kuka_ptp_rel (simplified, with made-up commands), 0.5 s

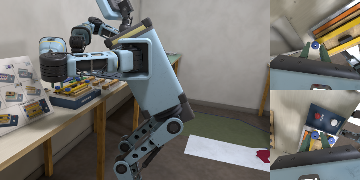R joints 143 15 -108 112 -73 72 162, 403 -21 914, -1 -1 -100, -95 -32 1, 33. L joints 115 41 -78 116 90 -99 -165, 452 165 915, 0 -1 -100, -86 -51 0, 33. Torso joints 361. Base. Camera 0 1232 1250, 4 -95 -29, -100 -6 6

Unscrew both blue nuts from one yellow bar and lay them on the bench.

R: PTP_REL {A1 -0.62, A2 -0.24, A3 -0.61, A4 0.07, A5 -0.92, A6 -0.60, A7 -6.90}
R: GRIP(18.3)
L: PTP_REL {A1 -0.71, A2 0.03, A3 -0.37, A4 0.00, A5 -0.83, A6 0.49, A7 6.85}
L: GRIP(18.1)
